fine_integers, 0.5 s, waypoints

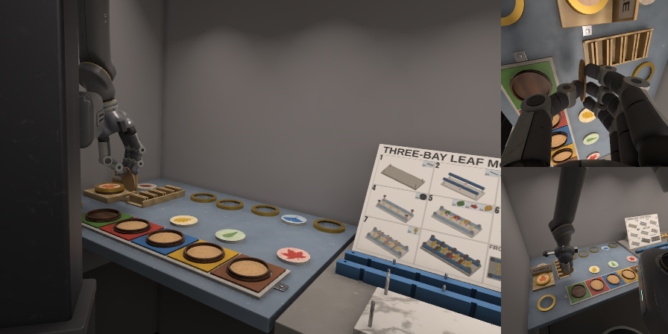R 512 -133 134, 17 -27 -95, 50 -81 31, 0, tips 0 -12 175, 30 8 178, 0 10 177, -30 9 178. Base. Camera -583 -176 358, 94 -30 -19, -29 -95 7
51179,-13319,13437,27224,7787,1256,0,0,-1236,17548,3034,842,17793,0,1013,17709,-3035,884,17800,0,0,0

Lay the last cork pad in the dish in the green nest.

42702,-6594,10974,22913,2970,1296,0,0,-528,17251,3034,441,17634,0,818,17622,-3034,449,17621,2,0,4
